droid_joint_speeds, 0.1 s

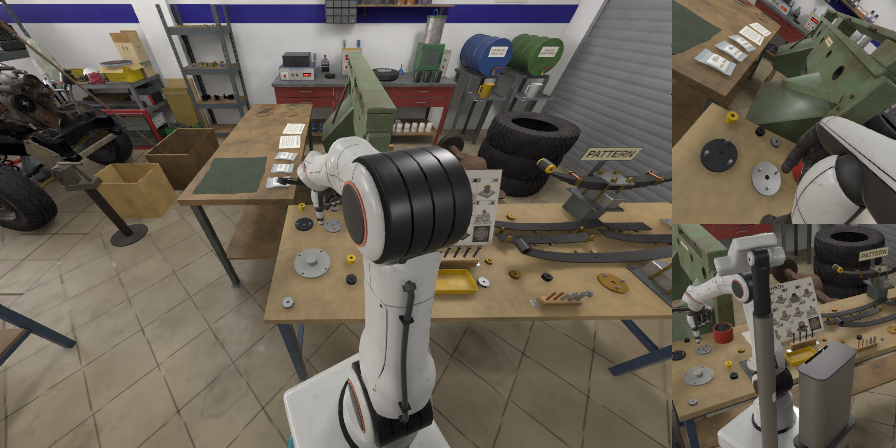R joints 7 9 112 -44 37 45, 641 -123 149, 0 0 -100, 80 -60 0, 42, tips 22 23 177, 22 110 178, 9 62 105, -14 57 94, -30 56 85. Torso joints 508. Base. Camera 16 121 720, 66 -31 -69, -42 -91 0

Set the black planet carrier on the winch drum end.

[-0.22, 0.41, -0.36, -0.38, 0.27, 0.58, 0.69, 0.000, 0.000, 0.000, 0.000, 0.000, 0.000, 0.000, 0.000, 0.000, 0.000, 0.000, 0.000, 0.000, 0.000, 0.000, 0.000, 0.000, 0.000, 0.00]
